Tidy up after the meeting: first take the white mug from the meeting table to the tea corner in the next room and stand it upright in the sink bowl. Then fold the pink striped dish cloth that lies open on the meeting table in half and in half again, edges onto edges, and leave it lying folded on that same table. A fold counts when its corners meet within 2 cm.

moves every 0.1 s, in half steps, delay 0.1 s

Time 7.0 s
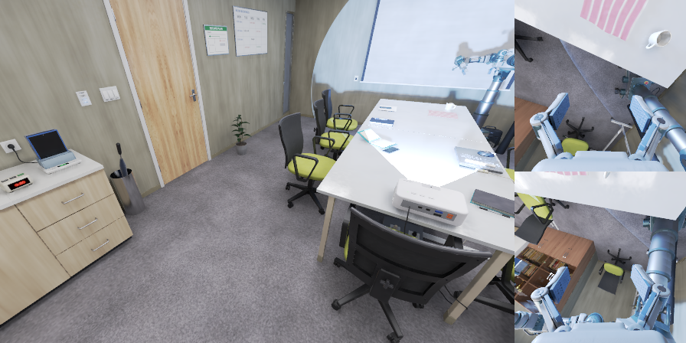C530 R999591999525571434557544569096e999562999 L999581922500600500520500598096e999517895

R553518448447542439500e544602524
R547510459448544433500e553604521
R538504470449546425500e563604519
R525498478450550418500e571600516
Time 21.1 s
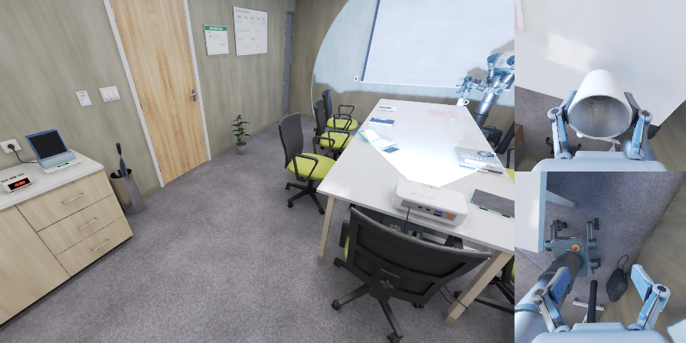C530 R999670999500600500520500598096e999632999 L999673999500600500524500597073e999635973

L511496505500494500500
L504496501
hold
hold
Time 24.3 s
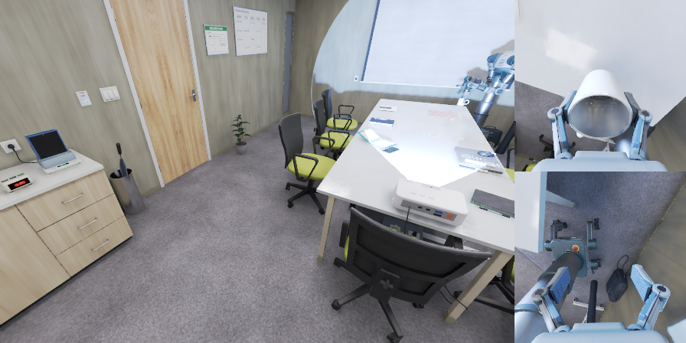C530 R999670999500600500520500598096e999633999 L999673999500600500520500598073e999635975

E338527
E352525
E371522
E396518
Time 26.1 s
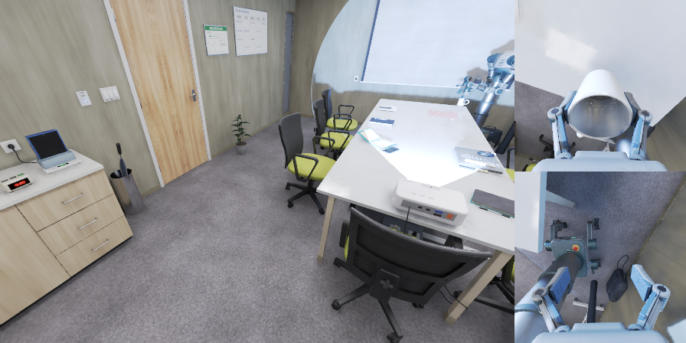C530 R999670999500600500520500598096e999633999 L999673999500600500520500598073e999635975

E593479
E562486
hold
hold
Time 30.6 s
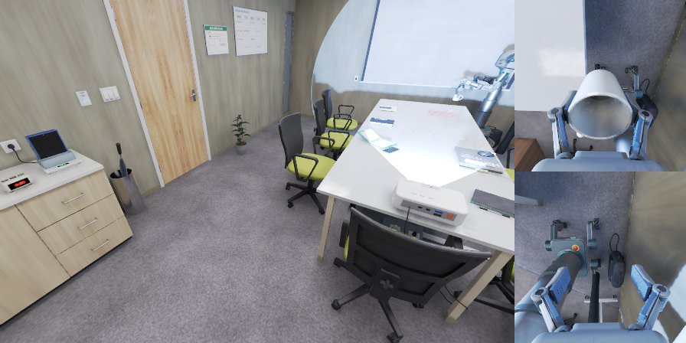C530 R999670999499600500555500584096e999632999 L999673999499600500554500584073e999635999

B556497501
B560497501
B561497502
B557498501
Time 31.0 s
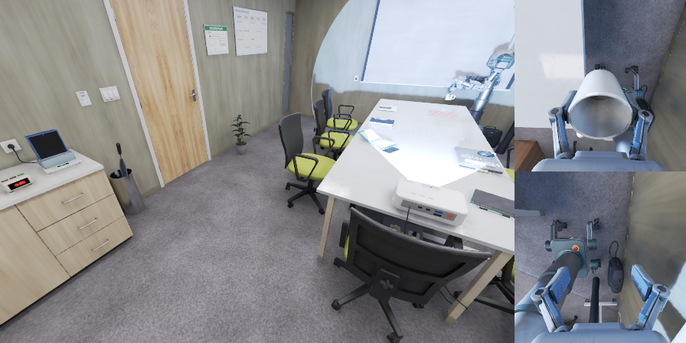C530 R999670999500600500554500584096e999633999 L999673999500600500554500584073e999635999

B550498501
B539498501
B527499501
B512499500
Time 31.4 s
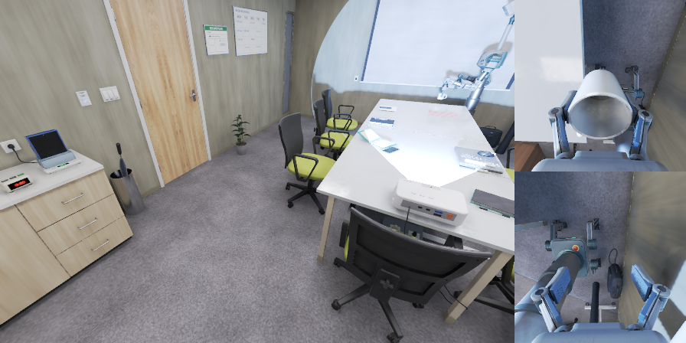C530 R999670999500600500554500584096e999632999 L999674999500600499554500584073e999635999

B504500500
B505500500
B512500500
B518500500
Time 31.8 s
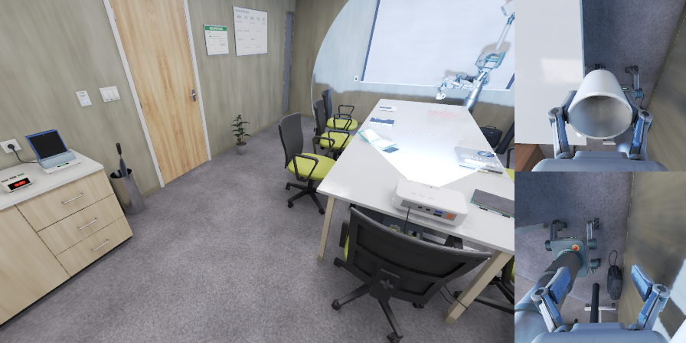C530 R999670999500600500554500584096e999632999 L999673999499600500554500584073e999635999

B523500500
B529500500
B534500499
B539500499
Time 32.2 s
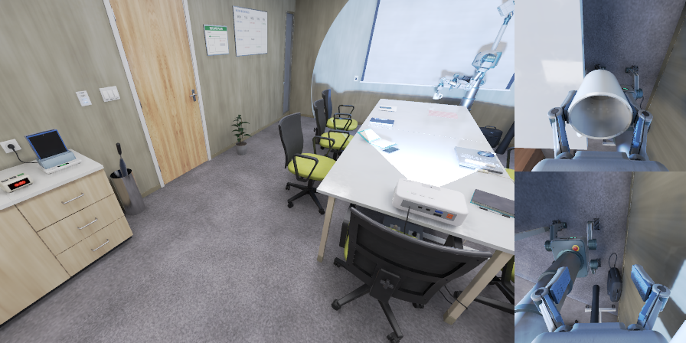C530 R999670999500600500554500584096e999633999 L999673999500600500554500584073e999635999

B543500500
B548500500
B551500500
B555500500
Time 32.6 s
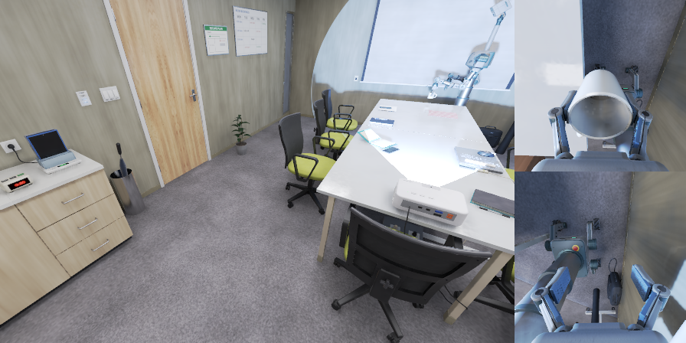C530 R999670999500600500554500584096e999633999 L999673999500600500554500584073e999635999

B559500499
B563500499
B566500500
R500498500 B568500500
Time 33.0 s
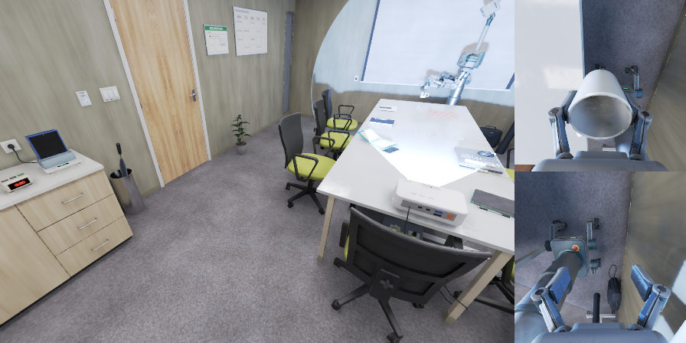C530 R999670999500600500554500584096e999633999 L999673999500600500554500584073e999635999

B570500499
B572500499
B573500500
B574500500
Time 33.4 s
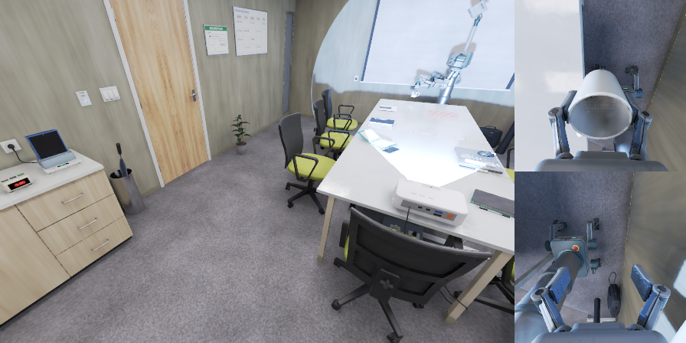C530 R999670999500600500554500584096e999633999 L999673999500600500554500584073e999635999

B575500499
B576500499
B575500500
B574500500
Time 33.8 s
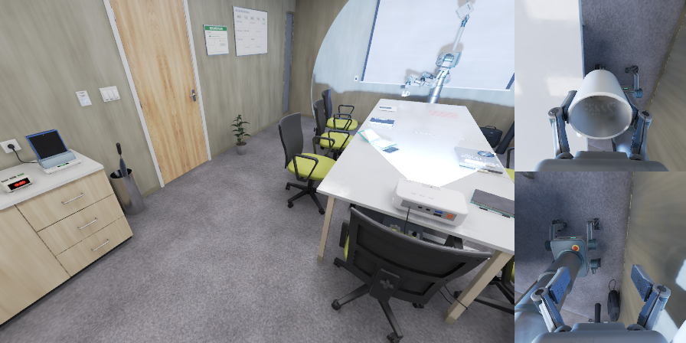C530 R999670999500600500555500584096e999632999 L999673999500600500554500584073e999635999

B574500499
B573500499
B570500500
B568500500
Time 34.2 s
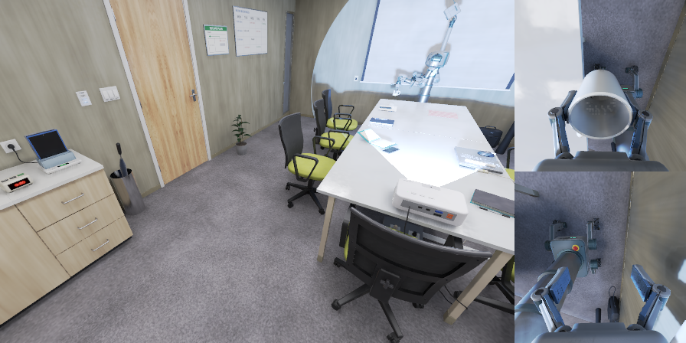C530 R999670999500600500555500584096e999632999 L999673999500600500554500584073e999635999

B566500499
B563500499
B560500500
B556500500
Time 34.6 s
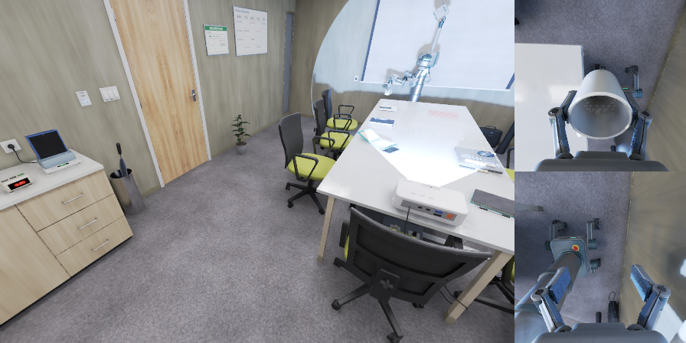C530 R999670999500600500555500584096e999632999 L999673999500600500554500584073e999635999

B552500500
B549500499
B544500499
B539500500
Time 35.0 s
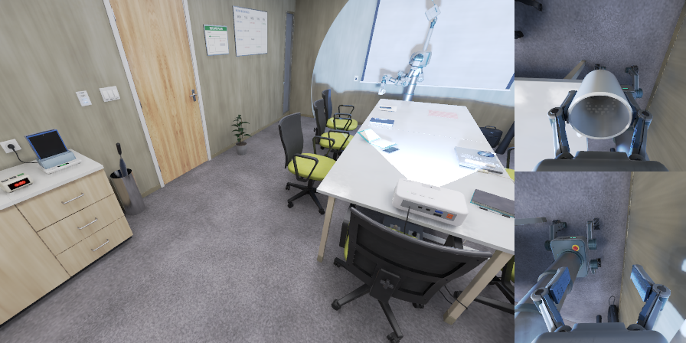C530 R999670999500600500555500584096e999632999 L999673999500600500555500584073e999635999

B534500500
B530500500
B525500500
B519500500
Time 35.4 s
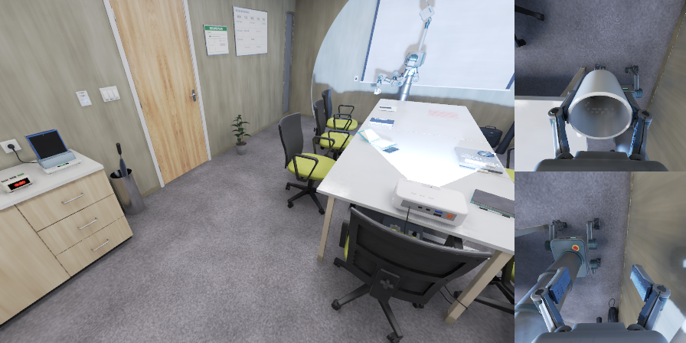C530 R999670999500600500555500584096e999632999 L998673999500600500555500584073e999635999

B514500500
B508500500
B504500500
B503500500
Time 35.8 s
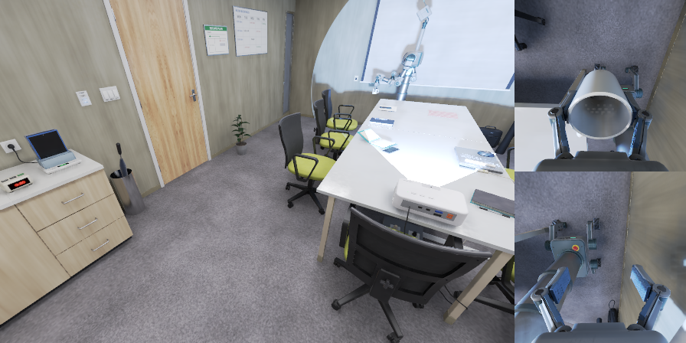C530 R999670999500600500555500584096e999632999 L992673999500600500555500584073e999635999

B507500500
B513500500
B519500500
B525500500
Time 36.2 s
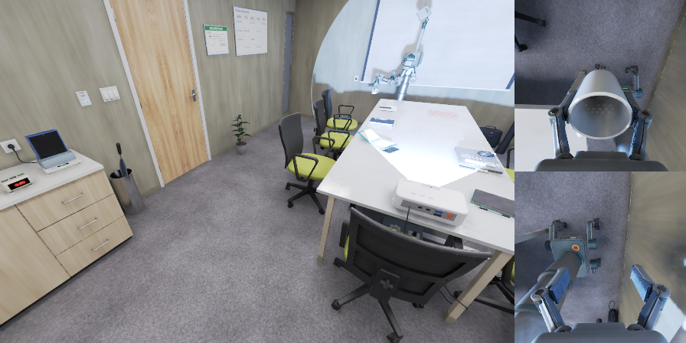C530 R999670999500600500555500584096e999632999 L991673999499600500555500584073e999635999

B530500500
B535500500
B539500500
B543500500
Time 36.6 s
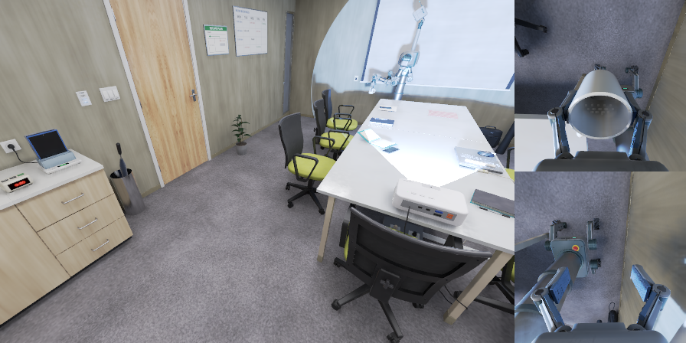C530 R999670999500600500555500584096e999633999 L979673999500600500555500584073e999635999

B548500500
B552500501
B556500501
B560500500
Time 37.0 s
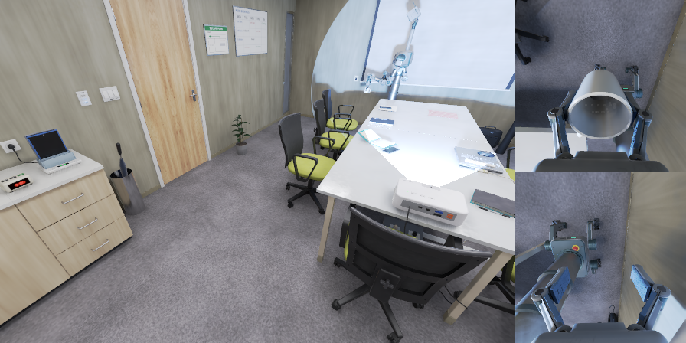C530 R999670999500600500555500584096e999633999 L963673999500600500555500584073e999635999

B563500500
B566500500
B568500501
B570500501
